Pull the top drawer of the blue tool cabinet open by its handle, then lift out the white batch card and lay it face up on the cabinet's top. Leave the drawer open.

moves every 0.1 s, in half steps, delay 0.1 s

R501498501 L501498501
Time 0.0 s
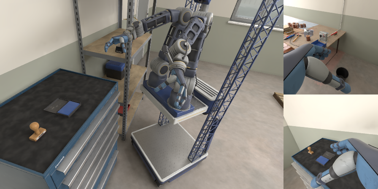C536 R472577459498551414400493499081t513490603i518589604m503590605r489590602e571538533 L531580365439562451437499578081t513510603i518411604m503411605r489410602e584535477

R501494501 L501494501
R501484501e500486500 L501484501e500486500
R503470500e500470500 L501472501e500470500
R501458501e500460500 L501458501e500460500
R503450503e503460500 L501450501e501460501
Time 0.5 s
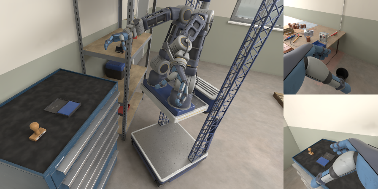C536 R472572459498551414400493499081t513490603i518589604m503590605r489590602e571533533 L530575365439562451437499578081t513510603i518411604m503411605r489410602e584530477

R503448503e503460500 L503448503e501460501
R503452500e503458500 L504452501e501458501
R501456501e500458500 L503456500e501458499
R501458501e500458500 L501456501e501458499
R501458501e500458500 L501458501e500458500
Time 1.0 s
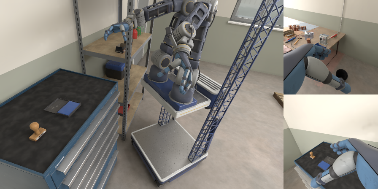C536 R472559459498551414400493499081t513490603i518589604m503590605r489590602e572521533 L530562365439562451437499578081t513510603i518411604m503411605r489410602e584519477

R501458501e500458500 L501458501e499458501
R501456501e500458500 L503458500e500458500
R501456501e500458500 L503456500e500458500
R503458503e500458500 L501456501e500458500
R503460503e500458500 L501458501e500458500
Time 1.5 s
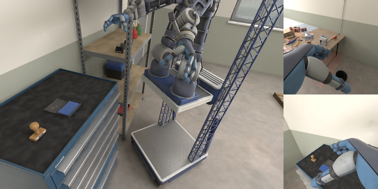C536 R472549459498551414400493499081t513490603i518589604m503590605r489590602e572512533 L530552364439562451437499578081t513510603i518411604m503411605r489410602e584509477

R501462501e499458501 L503464503e497458500
R503472500e496460502 L503474503e496460499
R503486500e496476502 L501486501e497476500
hold
hold
